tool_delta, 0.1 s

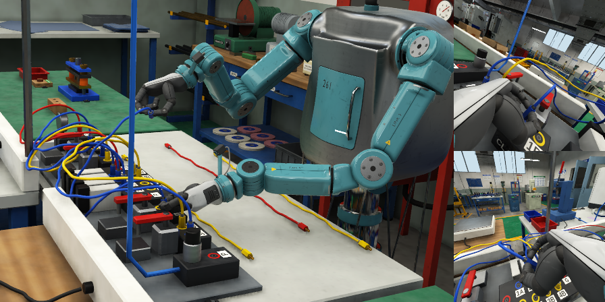R -168 400 1650, -14 74 -65, -98 0 21, 2, tips 18 34 106, 20 58 107, 6 45 63. L -119 560 1465, -90 38 20, 22 1 98, 3, tips 19 -33 107, 19 -57 107, 7 -45 63. Base. Camera 633, 2 28 96, 100 -6 0

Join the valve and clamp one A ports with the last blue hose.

R500500500500500500498t501510495i501492496m500500501 L495500493500499499498t499495498i501504499m500500500 B500500500
